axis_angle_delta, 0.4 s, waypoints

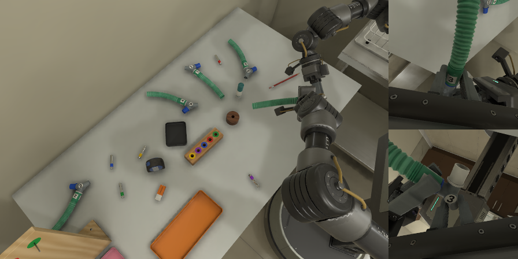R 367 -206 257, -57 71 -41, -35 -66 -66, 19. L 422 -191 242, -2 -63 -78, 32 -74 59, 25. Base. Camera 587 401 1076, 16 -38 -91, -93 -37 -1

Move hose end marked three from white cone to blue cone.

right position: 0.6 0.3 0.0; rotation: 0.14 -0.83 -0.54 1.7; gripper: 0.0
left position: 0.0 -0.1 0.1; rotation: -0.95 -0.32 -0.04 12.4; gripper: 0.0
